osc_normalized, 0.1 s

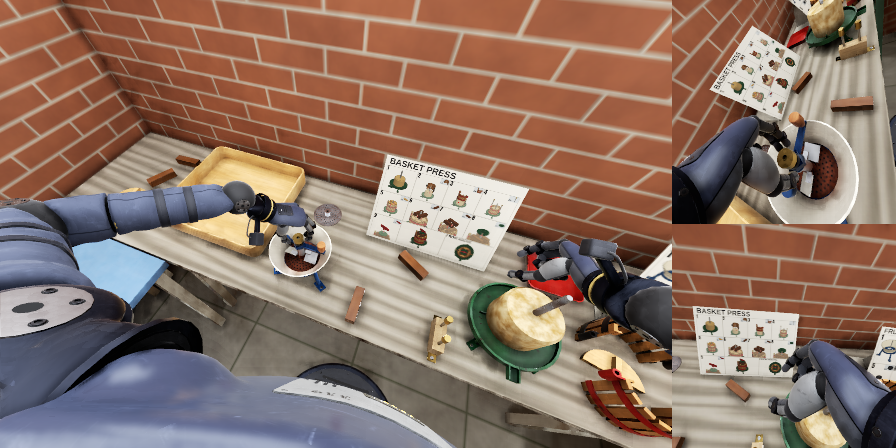R 449 -269 1100, 19 47 -87, 93 -37 0, 27, tips 15 18 125, 15 76 125, 6 44 74, -10 40 66, -21 39 60. L 450 238 956, 0 1 -100, -58 81 1, 39, tips 15 -20 125, 24 -74 126, 6 -74 125, -10 -40 66, -22 -40 59. Base. Head 17 55. Camera 119 21 1568, 55 17 -82, 29 -96 0

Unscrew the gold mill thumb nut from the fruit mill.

[0.000, 0.000, 0.000, 0.000, 0.000, 0.000, 0.43, 0.000, 0.000, 0.000, 0.000, 0.000, 0.000, 0.000, 0.000, 0.000, 0.000, 0.000, 0.000, 0.000, 0.000, 0.000, 0.000, -0.003, -0.001, -0.005, -0.001, -0.227, 0.20, 0.000, 0.000, 0.000, 0.000, 0.000, 0.000, 0.000, 0.000, 0.000, 0.000, 0.000, 0.000, 0.000, 0.000, 0.000, 0.000, 0.000, 0.000, 0.000, 0.000]
